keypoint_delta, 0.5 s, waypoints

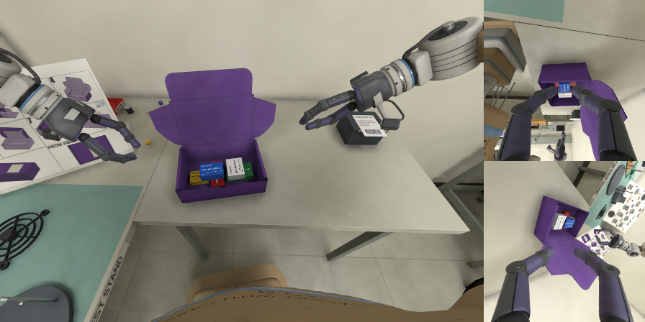R 154 255 322, -78 63 2, -57 -69 -45, 29, tips 0 -23 146, 0 23 146. L -267 312 291, 53 84 8, -15 0 99, 23, tips 0 20 146, 0 -20 146. Base. Head -9 50. Camera 1273, 0 77 63, 100 0 0

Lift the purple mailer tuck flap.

R490504538466466486477438548t500500500i500501500 L484495517513490506514490497t500500500i500500500 E501500
